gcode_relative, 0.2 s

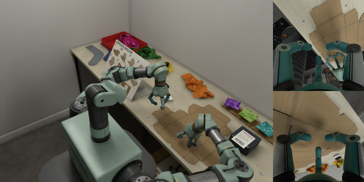R 549 -13 34, 7 38 -92, -1 93 38, 40, tips 0 -30 133, 24 13 132, -24 13 132. L 519 184 147, 4 -13 -99, 100 3 4, 41, tips 0 30 133, 24 -14 132, -24 -14 132. Base. Camera -149 -433 984, 48 61 -63, 80 -60 3

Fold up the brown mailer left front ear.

T1 G91 G1 X0.0 Y0.0 Z0.0 A0.0 B0.0 C0.0 S33.2
T1 M100 (thumb) 0.0 2.2 -1.8
T1 M100 (index) 3.5 1.8 0.9
T1 M100 (middle) -3.5 1.8 0.9
T2 G91 G1 X5.9 Y-8.1 Z-5.8 A-0.8 B0.9 C8.0 S32.0
T2 M100 (thumb) 0.0 1.0 -0.2
T2 M100 (index) 1.2 -0.8 0.6
T2 M100 (middle) -1.4 -0.5 0.5
